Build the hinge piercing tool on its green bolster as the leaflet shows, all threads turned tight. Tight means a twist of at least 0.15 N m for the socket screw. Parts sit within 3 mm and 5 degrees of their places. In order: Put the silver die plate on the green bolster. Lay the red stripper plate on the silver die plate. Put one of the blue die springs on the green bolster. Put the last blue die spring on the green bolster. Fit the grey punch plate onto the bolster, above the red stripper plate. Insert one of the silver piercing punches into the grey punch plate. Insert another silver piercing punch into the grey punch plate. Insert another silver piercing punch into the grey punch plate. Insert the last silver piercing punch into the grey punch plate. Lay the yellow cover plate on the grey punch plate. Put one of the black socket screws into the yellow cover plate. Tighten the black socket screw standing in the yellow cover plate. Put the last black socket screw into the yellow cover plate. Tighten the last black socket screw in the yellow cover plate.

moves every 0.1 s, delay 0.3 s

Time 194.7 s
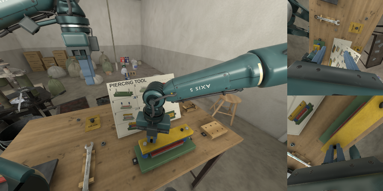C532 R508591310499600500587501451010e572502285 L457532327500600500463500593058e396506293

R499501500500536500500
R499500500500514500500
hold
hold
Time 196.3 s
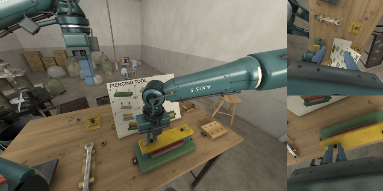C532 R508590310500600500586500551016e577511288 L457532327500600500463500593058e396506293

R500500500499440500500
R500500500500439500500
R500500500500439500500
R500501500500439500500e502509502
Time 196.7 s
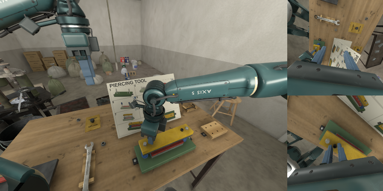C532 R508590310500600500515500599016e579517290 L457532327500600500463500593058e396506293

R500501500500439500500
R500500500500439500500
R500499500500440500500
R500500500500440500500
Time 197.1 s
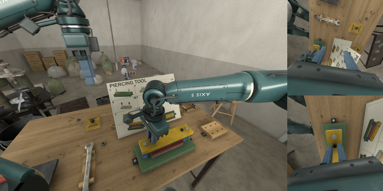C532 R508590310500600500432500573016e580522291 L457532327500600500463500593058e396506293

R500500500500439500500e501505501
R500501500500439500500
R500502500500439500500
R500504500500443499500
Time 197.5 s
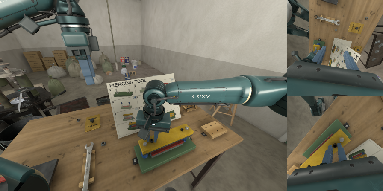C531 R508590310500600500400500493016e581526292 L457532327500600500463500593058e396506293

R500503500500464499500
R500502500500487500500
hold
R500500500500500500500
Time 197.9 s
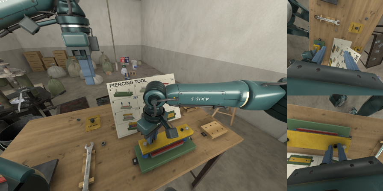C532 R508591310500600500441500419016e581529293 L457532327500600500463500593058e396506293

hold
R500500500500504500483
R500500500500525500500
R501500501500548500500
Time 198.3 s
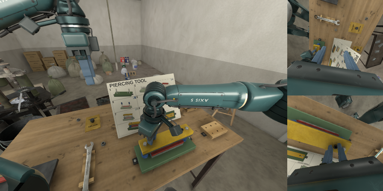C531 R508591310500600500443500418016e582530293 L457532327500600500463500593058e396506293

R500500501500559500500e500489498
R500500501500561500500
R500500501501561500500
R500500501501561500500
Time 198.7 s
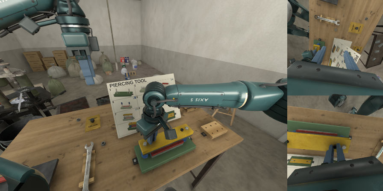C531 R508591309500600500412500453010e581527293 L457532327500600500463500593058e396505293

R500500501500561500500
R500500501500561500500
R500500501500560500500e497487497
R500500501501560500500
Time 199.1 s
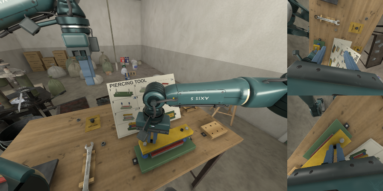C531 R508591309500600500408500539010e581524292 L457532327500600500463500593058e396506293

R500500501501561500500
R500500501500561500500
R500500501500561500500
R500500501500561500500
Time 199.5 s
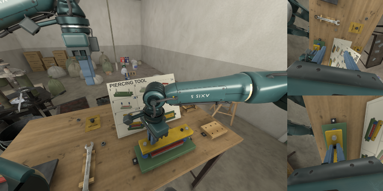C531 R508591310500600500484500599010e580519291 L457532327500600500463500593058e396506293

R500500501500561500500e495484495
R500500501501561499500
R500500501501561499500
R500500501500561500500
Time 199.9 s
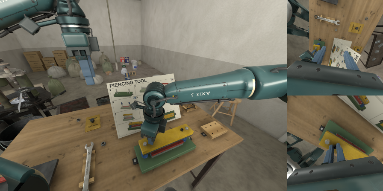C531 R508591310499600499558501581010e578514289 L457532327500600500463500593058e396506293

R500500501500561500500
R500500501500561500500
R500500501501561500500
R500501501500560499500e486480491
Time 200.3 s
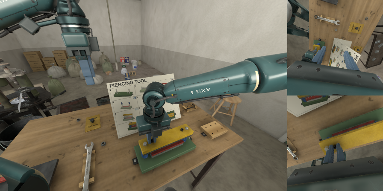C531 R508591310500600500600500494010e575508287 L457532327500600500463500593058e396506293

R500501501500560499500
R500501501500557500500
R500501501501536500500
R500500501501514500500
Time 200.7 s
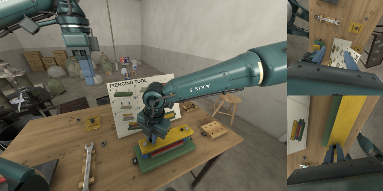C531 R508591310500600500567500426010e570500284 L457532327500600500463500593058e396506293

hold
hold
R500498501500474500510
R500495501500449500506
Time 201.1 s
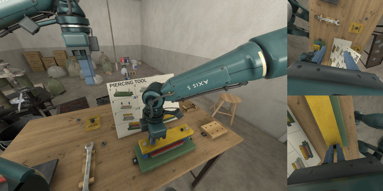C531 R509591310500600500528500404010e568497282 L457532327500600500463500593058e396506293

R500496500500440500500
R500498499500439500500
R500500499500439500500
R500500500500439500500
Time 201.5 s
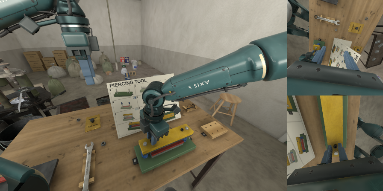C532 R508590310500600500576500435016e572502284 L457532327500600500463500593058e396506293

R500500500500439500500e507514506
R500500500500440500500
R500501500500440500500
R500501500500439500500
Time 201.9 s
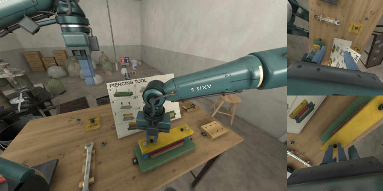C532 R508590310500600500600500509016e576509288 L457532327500600500463500593058e396505293

R500500500500439500500
R500500500500439500500e504511503
R500500500500439500500
R500500500500439500500
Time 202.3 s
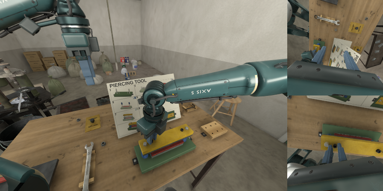C532 R508590310500600500556500583016e579516290 L457532327500600500463500593058e396506293

R500500500500440500500
R500500500500440500500e502509502
R500500500500439500500
R500500500499439500500
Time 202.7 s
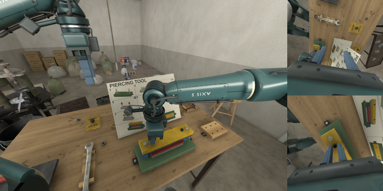C531 R508590310500600500470500595016e580521291 L457532327500600500463500593058e396506293

R500500500500439499500
R500500501500439500500e500507502
R500500500500439500500
R501501501500440500500
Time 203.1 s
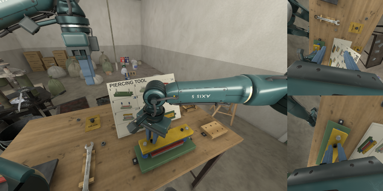C532 R508590310500600500403500526016e581525292 L457532327500600500463500593058e396506293

R500504500500440500500
R500505500500443500500e500506501
R500504500500464499500e498502501
R500501500500487499500
